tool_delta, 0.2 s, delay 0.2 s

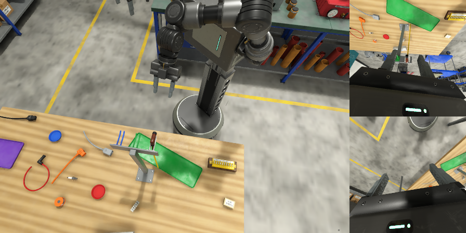R -244 613 913, 0 100 0, 67 0 -74, 110. L -40 654 431, -15 87 -46, 93 -3 -36, 55. Base. Camera 2046, 1 90 44, 100 -1 0

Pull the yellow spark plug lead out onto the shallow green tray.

R500500500 L429511572492476484500 B500500500
